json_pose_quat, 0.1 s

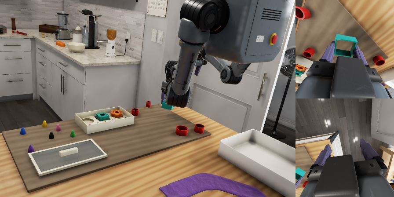R 567 -378 184, 20 -5 -98, 0 -100 5, 94. L 389 -21 94, 0 -1 -100, -87 -49 0, 59. Base. Camera -602 975 608, 72 -61 -34, -61 -78 11
{"right": {"position": [0.567, -0.378, 0.184], "rotation": [0.023, 0.995, 0.000, 0.101], "gripper": 0.094}, "left": {"position": [0.389, -0.021, 0.094], "rotation": [0.003, 0.863, -0.505, 0.001], "gripper": 0.059}, "base": [0.000, 0.000, 0.000]}

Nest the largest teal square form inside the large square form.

{"left": {"position": [0.398, 0.019, 0.112], "rotation": [-0.001, 0.898, -0.440, -0.001], "gripper": 0.054}}
